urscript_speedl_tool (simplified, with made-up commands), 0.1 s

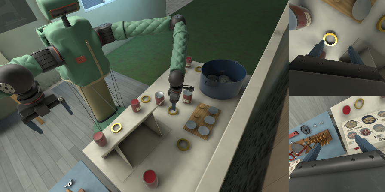R -410 417 338, 0 100 0, 75 0 66, 110. L 101 717 631, -1 100 1, -42 1 -91, 76. Base. Camera 1621, -10 70 71, 99 14 0

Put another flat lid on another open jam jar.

right: speedl(in_tool([0.004, -0.001, -0.001, 0.00, 0.00, 0.00]), a=5)
right: rq_move(0)
left: speedl(in_tool([0.239, 0.122, 0.030, 0.00, 0.00, 0.00]), a=5)
left: rq_move(78)
set_base([0.000, 0.000, 0.00])
